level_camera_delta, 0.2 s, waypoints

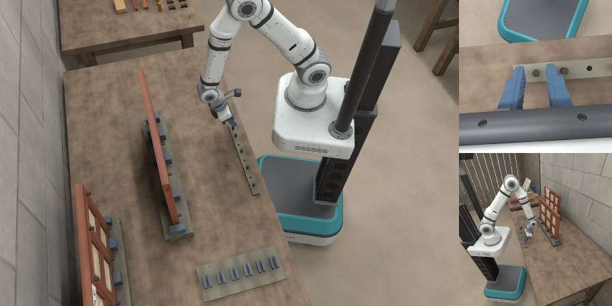R 7 1260 1026, 41 91 11, 27 0 -96, 24. Base. Camera 1334, 0 82 57, 100 0 0

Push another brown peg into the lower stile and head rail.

R501511501500500501500 B501500500
